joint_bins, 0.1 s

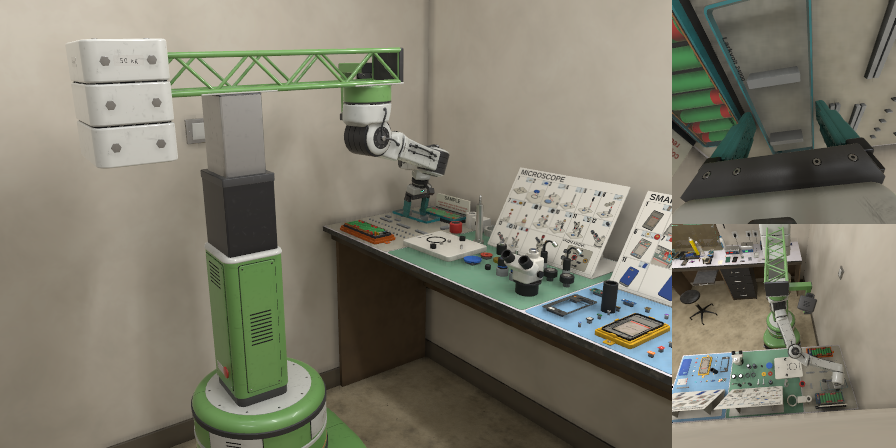R joints -10 70 -89 63 76 -71 -21, 850 426 28, -2 21 -98, -100 -6 0, 85. Torso joints 400. Base. Camera -643 -1448 671, 49 83 -28, 86 -51 -3

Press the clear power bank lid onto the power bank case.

128 128 128 128 128 128 128 192 128 128 128 128
